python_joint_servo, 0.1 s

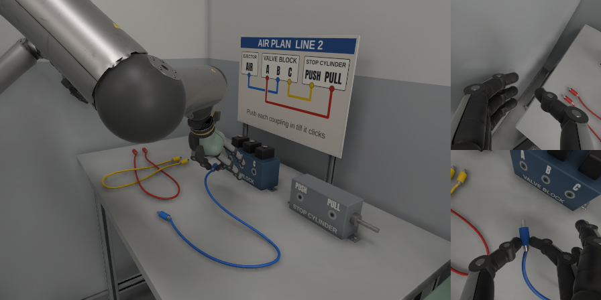R joints -3 56 -12 112 -51 -36 164, 503 -339 95, 49 14 -86, 28 -96 1, 9, tips 0 -15 144, 23 80 144, 0 12 146, -23 80 144. L joints 11 5 13 118 -77 -86 165, 578 275 213, 63 11 -77, 16 -99 -1, 24, tips 0 22 145, 23 -20 147, 0 -20 147, -23 -20 147. Torso joints 911. Base. Camera -153 -786 431, 80 50 -34, 53 -85 2
right.servo_j([-0.051, 0.973, -0.215, 1.951, -0.891, -0.623, 2.868])
right.gripper.move(0.009)
right.move_thumb(0.000, -0.015, 0.144)
right.move_index(0.023, 0.080, 0.144)
right.move_middle(0.000, 0.012, 0.146)
right.move_ring(-0.023, 0.080, 0.144)
left.servo_j([0.185, 0.085, 0.225, 2.053, -1.340, -1.493, 2.874])
left.gripper.move(0.024)
left.move_thumb(0.000, 0.022, 0.145)
left.move_index(0.023, -0.020, 0.147)
left.move_middle(0.000, -0.020, 0.147)
left.move_ring(-0.023, -0.020, 0.147)
torso.move(0.911)
base.move(0.000, 0.000, 0.000)

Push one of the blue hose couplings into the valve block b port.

right.servo_j([-0.010, 0.858, -0.218, 1.954, -0.925, -0.824, 2.970])
right.gripper.move(0.000)
right.move_thumb(0.000, -0.001, 0.138)
right.move_index(0.023, 0.077, 0.146)
right.move_middle(0.000, -0.010, 0.135)
right.move_ring(-0.023, 0.077, 0.146)
left.servo_j([0.185, 0.085, 0.226, 2.053, -1.341, -1.492, 2.874])
left.gripper.move(0.025)
left.move_thumb(0.000, 0.023, 0.145)
